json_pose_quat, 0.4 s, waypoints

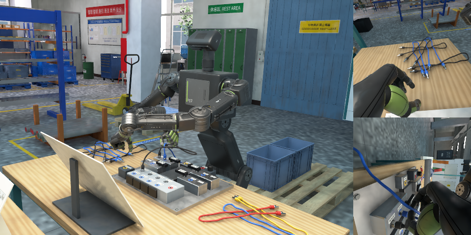R 314 5 102, 65 31 -70, -41 91 2, 0, tips 18 36 106, 19 52 108, 7 45 63, -10 43 56, -22 42 51. L 500 -74 120, -47 -12 -87, -26 97 0, 15, tips 15 -26 124, 15 -69 126, 6 -43 74, -10 -40 66, -22 -38 59. Base. Camera 1358 1113 612, -69 -69 -23, -71 70 3
{"right": {"position": [0.314, 0.005, 0.102], "rotation": [0.380, -0.191, 0.901, 0.090], "gripper": 0.000, "thumb": [0.018, 0.036, 0.106], "index": [0.019, 0.052, 0.108], "middle": [0.007, 0.045, 0.063], "ring": [-0.010, 0.043, 0.056], "little": [-0.022, 0.042, 0.051]}, "left": {"position": [0.500, -0.074, 0.120], "rotation": [0.249, 0.128, -0.960, 0.032], "gripper": 0.015, "thumb": [0.015, -0.026, 0.124], "index": [0.015, -0.069, 0.126], "middle": [0.006, -0.043, 0.074], "ring": [-0.010, -0.040, 0.066], "little": [-0.022, -0.038, 0.059]}, "base": [0.000, 0.000, 0.000]}

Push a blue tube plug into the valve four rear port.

{"right": {"position": [0.306, 0.005, 0.110], "rotation": [0.354, -0.200, 0.910, 0.086], "thumb": [0.018, 0.042, 0.104], "index": [0.020, 0.045, 0.104], "middle": [0.007, 0.044, 0.063], "little": [-0.021, 0.041, 0.052]}, "left": {"rotation": [0.250, 0.127, -0.959, 0.036], "gripper": 0.016, "thumb": [0.015, -0.026, 0.125], "index": [0.016, -0.068, 0.126], "little": [-0.021, -0.038, 0.057]}, "base": [0.001, -0.001, 0.000]}
